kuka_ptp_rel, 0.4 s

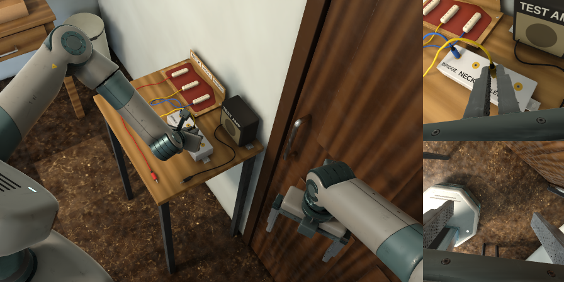R joints -25 129 19 130 112 -60 49, 439 -359 273, 0 0 -100, 0 -100 0, 128. L joints 97 13 -131 106 -145 72 -53, 704 81 82, 73 11 -67, 15 -99 0, 11. Torso joints 735. Base. Camera 25 -323 1135, 52 26 -81, 49 -87 4

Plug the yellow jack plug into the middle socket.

L: PTP_REL {A1 -0.51, A2 -0.31, A3 -0.32, A4 -0.44, A5 -1.35, A6 0.75, A7 0.64}
L: GRIP(0.3)
